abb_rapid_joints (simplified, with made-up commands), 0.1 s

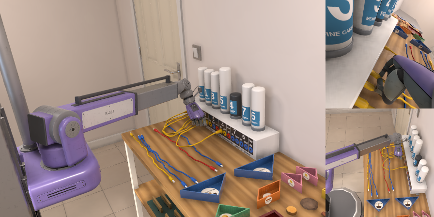R joints -27 81 284 -28 -89 126, 765 262 28, 17 14 -97, -5 -99 -15, 0, tips 16 39 105, 19 55 103, 7 33 78, -8 29 70, -16 30 61. Torso joints 707. Base. Camera -8 -1036 767, 37 85 -38, 89 -44 -11
MoveAbsJ [-27.0,81.1,284.0,-28.3,-89.2,126.1], v10, fine, tool0;
g_MoveTo 0.0;
Set_thumb [16.3,38.5,104.7];
Set_index [19.4,55.1,102.8];
Set_middle [6.6,32.8,77.7];
Set_ring [-7.9,28.9,70.5];
Set_little [-16.3,30.1,61.2];
Set_torso [706.8];
Set_base [0.0,0.0,0.0];

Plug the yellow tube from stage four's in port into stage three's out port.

MoveAbsJ [-26.8,81.2,301.2,-28.2,-90.3,128.7], v800, fine, tool0;
Set_thumb [21.5,63.9,81.6];
Set_index [25.6,32.8,81.2];
Set_middle [6.6,31.8,73.7];
Set_ring [-7.9,27.9,66.5];
Set_little [-16.4,30.0,59.5];
